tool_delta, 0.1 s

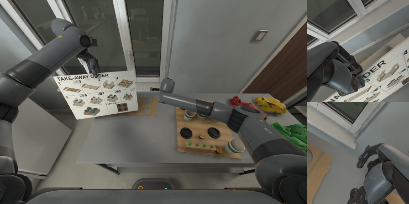R 80 553 536, 0 100 0, 18 0 98, 28, tips 18 16 107, 27 77 109, 6 44 75, -13 40 67. L -325 336 502, 6 94 -35, 17 -35 -92, 0, tips 17 -38 123, 24 -53 125, 6 -52 124, -13 -52 121. Base. Head 0 49. Camera 654, 0 75 66, 100 0 0

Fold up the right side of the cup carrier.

R549491519500500500501t500500500i500500500m500500501r500500499 L487487493501500498500t503482493i499510496m500505498r500501500 B500500500 E500500
